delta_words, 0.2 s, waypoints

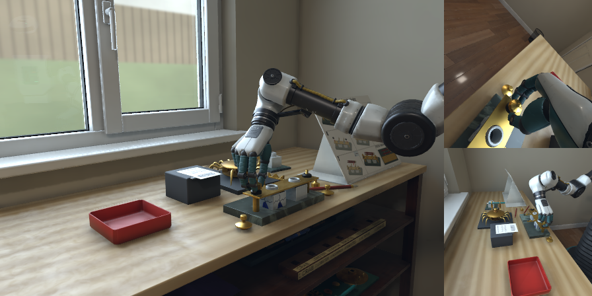R 76 230 800, 0 100 1, -61 1 -79, 24, tips 15 28 124, 24 67 125, 6 66 125, -10 43 56, -22 41 51. Base. Camera 317, 0 18 98, 100 2 0

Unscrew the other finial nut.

R right 2 cw 26 open 4t500497500i500502500m500501500r500500500l501499501 B500500500
